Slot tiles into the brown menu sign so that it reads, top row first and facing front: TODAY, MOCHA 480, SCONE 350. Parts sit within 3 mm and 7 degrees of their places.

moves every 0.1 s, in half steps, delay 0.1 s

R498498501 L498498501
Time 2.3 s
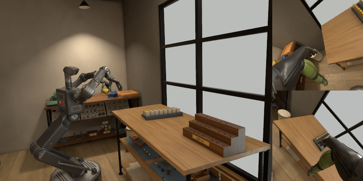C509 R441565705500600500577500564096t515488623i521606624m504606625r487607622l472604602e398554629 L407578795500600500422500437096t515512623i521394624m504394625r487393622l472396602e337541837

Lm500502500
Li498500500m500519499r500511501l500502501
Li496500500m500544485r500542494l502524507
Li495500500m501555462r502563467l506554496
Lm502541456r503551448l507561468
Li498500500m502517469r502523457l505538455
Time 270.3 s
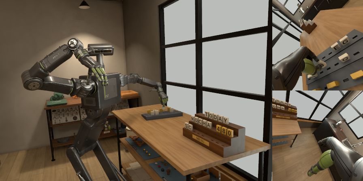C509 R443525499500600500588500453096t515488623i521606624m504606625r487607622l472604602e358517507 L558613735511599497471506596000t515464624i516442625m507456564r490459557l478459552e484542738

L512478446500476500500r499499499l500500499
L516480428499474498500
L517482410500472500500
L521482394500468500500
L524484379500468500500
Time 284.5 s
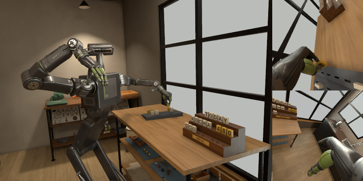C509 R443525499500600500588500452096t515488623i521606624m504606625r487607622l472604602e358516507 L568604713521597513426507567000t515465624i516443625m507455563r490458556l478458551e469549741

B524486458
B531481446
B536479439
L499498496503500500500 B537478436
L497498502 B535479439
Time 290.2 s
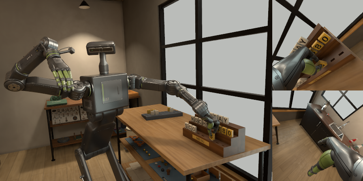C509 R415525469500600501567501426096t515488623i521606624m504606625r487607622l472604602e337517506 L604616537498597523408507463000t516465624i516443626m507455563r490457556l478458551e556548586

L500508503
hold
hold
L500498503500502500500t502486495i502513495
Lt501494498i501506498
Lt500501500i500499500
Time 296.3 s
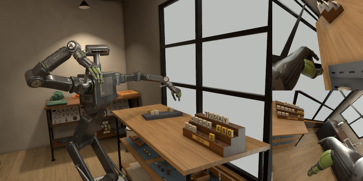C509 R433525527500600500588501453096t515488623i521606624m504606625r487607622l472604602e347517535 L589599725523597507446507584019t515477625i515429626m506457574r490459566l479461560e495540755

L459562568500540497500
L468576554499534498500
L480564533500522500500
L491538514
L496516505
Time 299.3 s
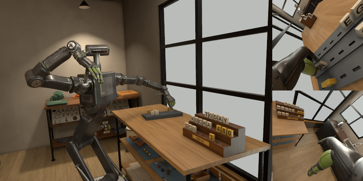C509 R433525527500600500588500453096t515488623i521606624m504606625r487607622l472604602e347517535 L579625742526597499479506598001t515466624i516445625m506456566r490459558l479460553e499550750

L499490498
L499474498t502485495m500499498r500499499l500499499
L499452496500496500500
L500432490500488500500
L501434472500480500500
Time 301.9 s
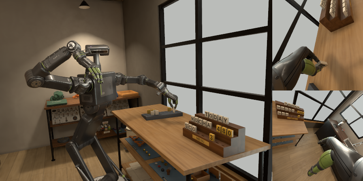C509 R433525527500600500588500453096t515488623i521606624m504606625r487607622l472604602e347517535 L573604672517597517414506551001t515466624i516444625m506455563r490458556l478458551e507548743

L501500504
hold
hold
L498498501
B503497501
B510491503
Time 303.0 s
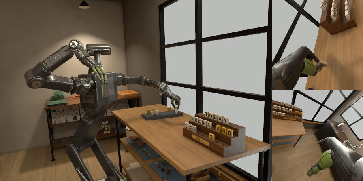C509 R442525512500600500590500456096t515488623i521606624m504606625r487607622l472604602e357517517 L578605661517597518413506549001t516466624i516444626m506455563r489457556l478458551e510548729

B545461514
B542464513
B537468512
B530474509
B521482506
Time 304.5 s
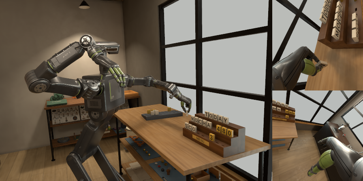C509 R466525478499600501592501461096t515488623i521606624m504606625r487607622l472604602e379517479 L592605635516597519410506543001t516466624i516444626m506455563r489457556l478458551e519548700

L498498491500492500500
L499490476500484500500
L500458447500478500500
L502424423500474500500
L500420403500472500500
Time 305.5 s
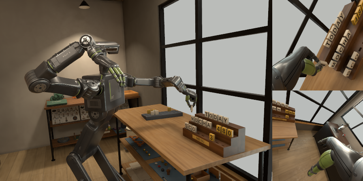C509 R465525478500600500592501461096t515488623i521606624m504606625r487607622l472604602e379517479 L592586600507597523400506505001t516466624i516444626m506455563r489457556l478458551e541548663

L500526390500470497500e506508358
L500544397499470498500
L500564420499472498500
L500576443499476498500
L500576470499480498500
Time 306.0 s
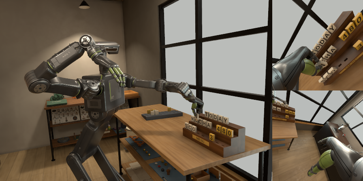C509 R465525478500600500592501461096t515488623i521606624m504606625r487607622l472604602e379517479 L592595570500597524403506476001t516466624i516444626m506455563r489457556l478458551e541552626

L502564489499484498500
L502546499499490498500
L500530503499494498500
L498514504
hold
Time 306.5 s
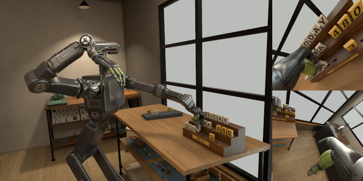C509 R465525478500600500592501461096t515488623i521606624m504606625r487607622l472604602e379516479 L592611566497597524407506463001t516466624i516444626m506455563r489457556l478458551e535558614

hold
L500498503
L500500503
L500504503497504500500
L501506504497506500500
L500508507497504500500
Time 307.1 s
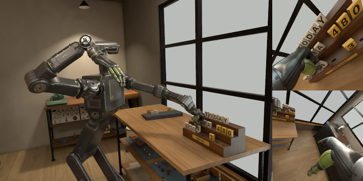C509 R465525478500600500592500461096t515488623i521606624m504606625r487607622l472604602e379517479 L592613566498597523407506464001t516466624i516444626m506455563r489457556l478458551e536559615

L499508506
L500508503
L498510501
L498510501
L500508503
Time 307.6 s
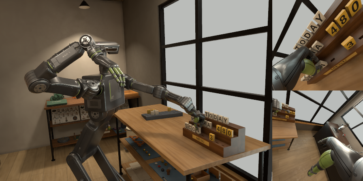C509 R465525478500600500592501461096t515488623i521606624m504606625r487607622l472604602e379517479 L593616566498598522406506465001t516466624i516444626m506455563r489457556l478458551e536561616

L500508503
hold
hold
L500498503
hold
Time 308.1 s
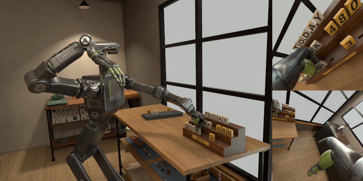C509 R465525478500600500592500461096t515488623i521606624m504606625r487607622l472604602e379517479 L593617566498598522406506465001t516466624i516444626m506455563r489457556l478458551e535562616

hold
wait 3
L498498504500502500500t501492498i502508497
Lt500499500i500501500
Lt500502500i500498500
Lt500504500i499496500
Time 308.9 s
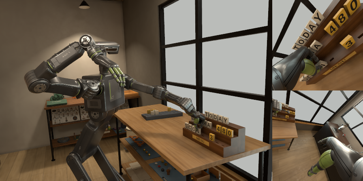C509 R465525478500600500592501461096t515488623i521606624m504606625r487607622l472604602e379517479 L593617566498598522406506466002t516466624i516444626m506455563r489457556l478458551e535562616

Lt500504500i499496500
hold
Lt500499500i500496500m500500502r500501502l500501501
L498496501t500502500i500494500m500501507r500502506l501502505
L498486501t500506500i500491499m500501505r500502504l501502504
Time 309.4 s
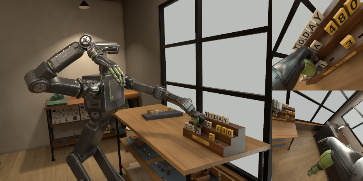C509 R465525478500600500592500461096t515488623i521606624m504606625r487607622l472604602e379517479 L593617566498598522406506466009t516470625i515439626m506455563r490457556l478458551e535562616

L498474501m500502505r501503504l501501506
L496462505500504500500m500502504r500501505
L494456509498512501500l500501504
L493468520497518500500m500500502r500499503l500500502
L491486532497522500500m500499502l500500501
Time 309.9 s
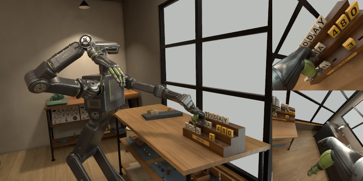C509 R465525478500600501592501461096t515488623i521606624m504606625r487607622l472604602e379517479 L592610566499598522405506470017t515476624i515430625m506458571r490460564l479461558e537559620

L484496549496528501500r500500501
L477496562496530501500
L470498583496532501500m500499501e503500628
L462498603496536501500
L454498625494538502500
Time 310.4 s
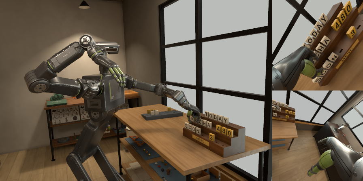C509 R465525478500600501592501461096t515488623i521606624m504606625r487607622l472604602e379517479 L588608581505598518400506496018t515476625i515430625m506457573r490460566l478461559e541560647

L449498638494540502500
L447498650494540502500
L445500656495540504500
L443500658494540505500
L444500655492540503500
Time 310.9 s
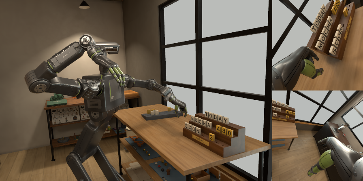C509 R465525478500600500592500461096t515488623i521606624m504606625r487607622l472604602e379517478 L575608619510599510406506533018t515476625i515430625m507457574r490460566l478461559e522554695

L450500637495536504500
L460500613495530504500
L467500600495526504500
L471500592497524502500
L476500581498520501500
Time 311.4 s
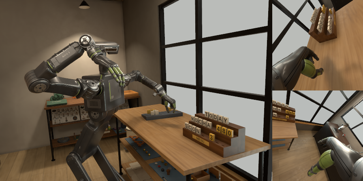C509 R465525478500600500592500461096t515488623i521606624m504606625r487607622l472604602e379517478 L562608653510599503421506561018t515476625i515430625m507457574r490460566l478461559e490533718

L480500573498518501500e456474508
L479500568498518501500e448502511
L478500567498518501500e448518511
L470504580498522504500e446526511
L464502599498528504500e450526507
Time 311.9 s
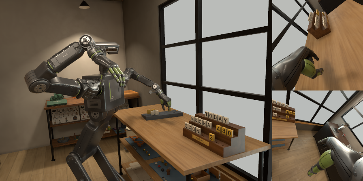C509 R465525478500600500592500461096t515488623i521606624m504606625r487607622l472604602e379517478 L555609674509600500433506574018t515476625i515430625m507457574r490460566l478461559e475528721

L460504610497532502500
L458504611495534504500
L464504605498534504500
L470506590498532504500
L478508571498530504500
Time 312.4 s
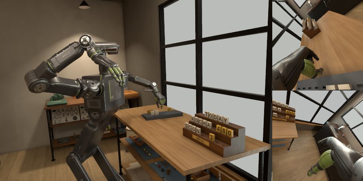C509 R465525479500600500592500461096t515488623i521606624m504606625r487607622l472604602e379517478 L545610704506600495456507590018t515476625i515430625m507457574r490460566l478461559e466535723

L486508551501526504500
L489510536502522503500
L492518523502514503500
L497524512
L500516503501502502500
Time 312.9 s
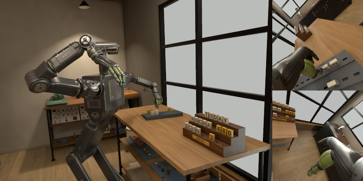C509 R465525479500600500592500461096t515488623i521606624m504606625r487607622l472604602e379517478 L540613718502600493477507597018t515476625i515430625m507457574r490460566l478461559e474538722

hold
hold
hold
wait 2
L502498496
hold
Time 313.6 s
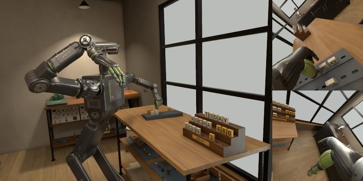C509 R465525479500600500592500461096t515488623i521606624m504606625r487607622l472604602e379517478 L540615718501600493477507597018t515476625i515430625m507457574r490460566l478461559e475538722

hold
L500500497t500498500
L498512494t500495500i500504500
L497526492502500499500t500495500
L498532497t500495500
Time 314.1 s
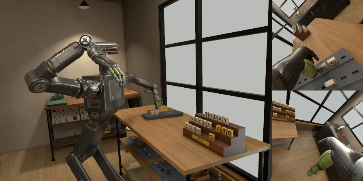C509 R465525479500600500592500461096t515488623i521606624m504606625r487607622l472604602e379517478 L540618717501600493477507597014t516473625i515431625m507457574r490460566l478461559e475538722

L499528498t500495500i500504500
L502516499
L502506499t500496500i500504500
Lt499496500i500504500
Lt499495500i500504500
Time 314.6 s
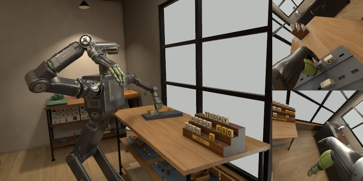C509 R465525479500600500592500461096t515488623i521606624m504606625r487607622l472604602e379517478 L540623717502600494477506597005t516467625i516437625m507457574r490460566l478461559e478540722

Lt499495500i500504500
Lt500500499i500504500
Lt500501499
Lt501493498i501505499
L500496497t501486497i501508497m500500497r500500497l501500498
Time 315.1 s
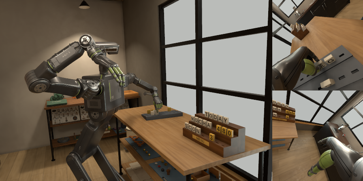C509 R465525479500600500592500461096t515488623i521606624m504606625r487607622l472604602e379517478 L540623717502600494477506597002t515466624i516441626m507457574r490460566l478461559e478540722

L499482498t502482495i502512495
L500464497500498500500t501484495m500500497r500500497l501500497
L502442493500492500500i502514495m500500497r500500497
L503432488500486500500m500500497l501500498
L506446478500482500500m500500497r500500497l500500498
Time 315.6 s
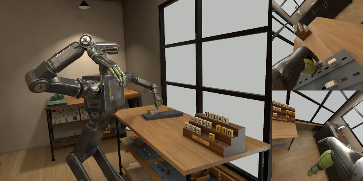C509 R465525479500600500592500461096t515488623i521606624m504606625r487607622l472604602e379517478 L540614716502600494473506596000t515463624i516441625m507456570r490460562l479461556e473538722

L512468466500480500500
L518480451500476500500t502485495m500500497r500499497l500500498
L524484435498474501500
L530484417498472501500m500500497r500499498l500499498
L537484400500470500500
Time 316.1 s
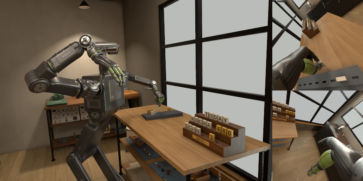C509 R465525479500600500592500461096t515488623i521606624m504606625r487607622l472604602e379517479 L544606703503600494453506588000t515462624i516441625m507456566r490459558l479460553e466534722

L543486380500468500500m500499498r500499498l500499498
L547486370500466500500
L544490382500470500500
L539492398500476500500m500500499r499498499l500499499
L535494406500478500500
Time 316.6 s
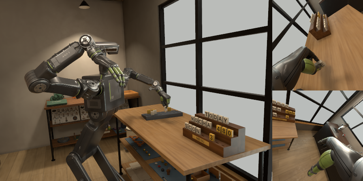C509 R465525478500600500592500461096t515488623i521606624m504606625r487607622l472604602e379517479 L556603672504600496430506571000t515462624i516441625m507455563r490459556l478459551e474527721

L532494406499478498500
L532494406499478498500
L535494406500478500500
L539496398500476500500
L548494374500468500500
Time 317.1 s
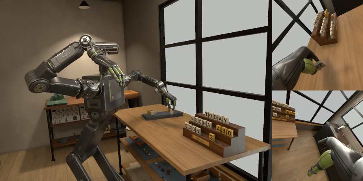C509 R465525478500600500592500461096t515488623i521606624m504606625r487607622l472604602e379517479 L565602645505600497417506556000t515462624i516441625m507455563r490457555l478458551e492534717

L558494351502462499500e640588407
L561494342500462497500
L562494339500462497500
L555498344502462499500
L552496349502462499500
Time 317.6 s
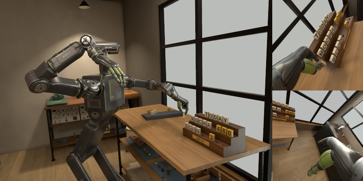C509 R466525478500600500592501461096t515488623i521606624m504606625r487607622l472604602e380517478 L580601604506600497403506524000t515462624i516441625m507455563r490457555l478458551e526556690

L548498361500464497500e559516328
L542500376500466497500e537500340
L539502396500468497500
L532504413500468500500
L525504434500470500500
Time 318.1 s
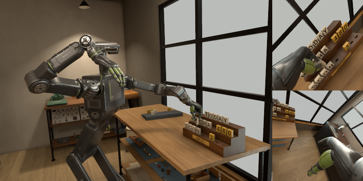C509 R465525478500600500592501461096t515488623i521606624m504606625r487607622l472604602e379517478 L592601568506600499401506492000t515462624i516441625m507455563r490457555l478458551e541560644

L520504450500472497500
L515508466500474497500
L512514479499478498500
L507532490499480498500
L502548496500484500500
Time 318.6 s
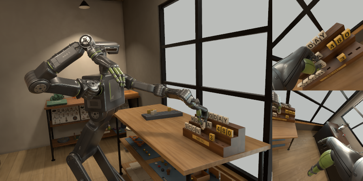C509 R465525478500600500592501461096t515488623i521606624m504606625r487607622l472604602e379517478 L597604556507600501406507468000t515462624i516441625m507455563r490457555l478458551e537559620

L500544500500490500500
L500528503
hold
L497500502
hold
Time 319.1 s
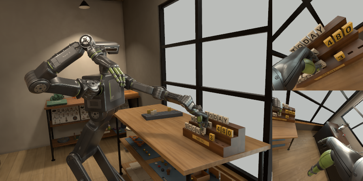C509 R465525478500600500592501461096t515488623i521606624m504606625r487607622l472604602e379517478 L597613556507600501408507462000t515462624i516441625m507455563r490457555l478458551e534562615

L500500503
hold
hold
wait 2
L496496505
L496496508
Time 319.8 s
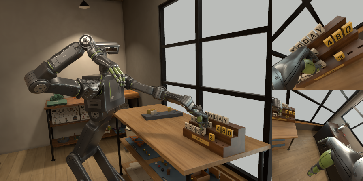C509 R465525478500600500592501461096t515488623i521606624m504606625r487607622l472604602e379517478 L597613556507600501408507462000t515462624i516441625m507455563r490457555l478458551e534563614

hold
hold
hold
L497500502499500498500
L494502502499498496500
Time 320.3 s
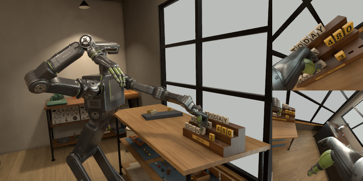C509 R465525478500600500592501461096t515488623i521606624m504606625r487607622l472604602e379517478 L596613556507600501408507462000t515462624i516441625m507455563r490457555l478458551e535563615

L494506502499498496500
L497508502
L498508504
L498508504
L500508503
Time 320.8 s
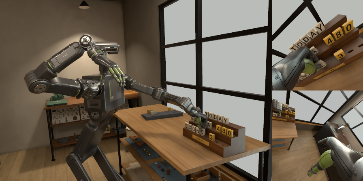C509 R465525478500600500592500461096t515488623i521606624m504606625r487607622l472604602e379517478 L596615556509600501408508461000t515462624i516441625m507455563r490457555l478458551e534564616

L498508501
L498506501
L498502504
L498500504
hold
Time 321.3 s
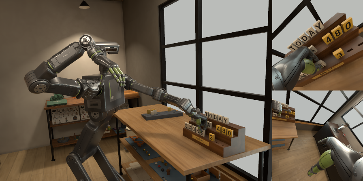C509 R465525478500600500592501461096t515488623i521606624m504606625r487607622l472604602e379517478 L596617556509600501408509461000t515462624i516441625m507455563r490457555l478458551e534565616

hold
L500500503500502500500t501493498i501507498
Lt499500500i500501500
Lt500502500i500498500
Lt500504500i500496500
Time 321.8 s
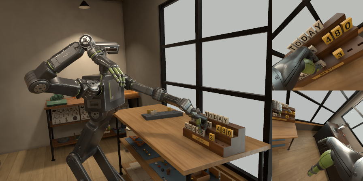C509 R465525478500600500592500461096t515488623i521606624m504606625r487607622l472604602e379517478 L596617556509600501408509462001t515464625i516440626m507455563r490457555l478458551e534565616

hold
hold
L497484502t500507500i499496500m500501505r500502504l501502504
L495470504t500510500i499493500m500501504r500501503l500501503e508484504
L496458505500504500500m499501508r500502507l501502506e511480512
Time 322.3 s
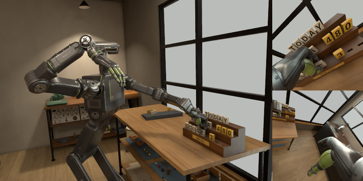C509 R465525478500600500592501461096t515488623i521606624m504606625r487607622l472604602e379517478 L596616556509600501408509462010t515470625i515434625m507456565r490458558l478460553e534565616

L496454508500508500500r500501504l500501503e514480519
L495462516501514502500m500499504
L492472526504518502500m500500502r500500502l501500502
L490478540504520502500m500500502l501500502
L483482550503522500500m500500502r500500502
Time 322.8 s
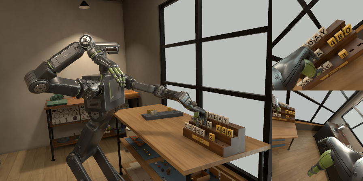C509 R465525478500600500592501461096t515488623i521606624m504606625r487607622l472604602e379517478 L594606560509600502404509473019t514477625i515429625m506457572r490459563l478461557e538561624

L478486567504526502500m500500502r500500502l500500502
L471486582504528502500
L466488601504528502500r500500502
L459490616504530502500
L454492632504532502500e465480654
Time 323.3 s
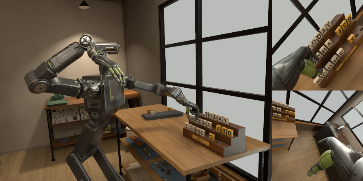C509 R465525478500600501592501461096t515488623i521606624m504606625r487607622l472604602e379517478 L587602583509599504400509498019t514477625i515429625m506457574r490459566l478461560e540562652

L449494646505532504500e445466664
L446494658505534504500e417456670
L444496662504534502500e390440667
L442498663504534499500
L442500663504534499500
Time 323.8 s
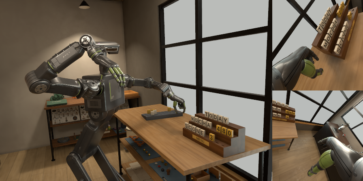C509 R465525478500600500592500461096t515488623i521606624m504606625r487607622l472604602e380517478 L573601624511599505405509530019t514477625i515429625m506457574r490459566l478461560e521552697

L442502663504536502500
L444504662503536500500
L456502628503526498500
L472500589502516499500
L480502567500514500500
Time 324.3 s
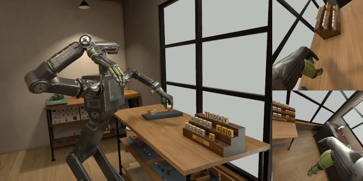C509 R465525479500600500592500461096t515488623i521606624m504606625r487607622l472604602e380517478 L559602664514599506418508557019t514477625i515429625m506457574r490459566l478461560e482527720

L482502563502514499500e465458496
L482502566504514499500e463478500
L478502571504514499500e450510507
L476504575502514499500e437538512
L474506575499516498500e440546510
